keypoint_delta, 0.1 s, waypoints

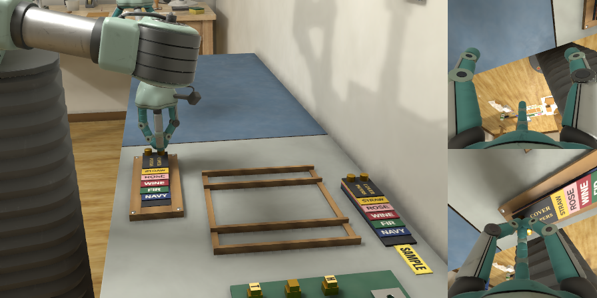R -145 414 972, 0 100 0, -79 0 -62, 0, tips 0 -8 147, 7 3 147, -7 4 147. L -224 243 1238, 0 100 0, 31 0 -95, 142, tips 0 82 147, 71 -41 147, -71 -41 147. Base. Camera 1295, 0 40 91, 100 1 0

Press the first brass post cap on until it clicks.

R501516500528500522470499476t500527481i466481469m533481470 L502501501500500499500500499 B500500500
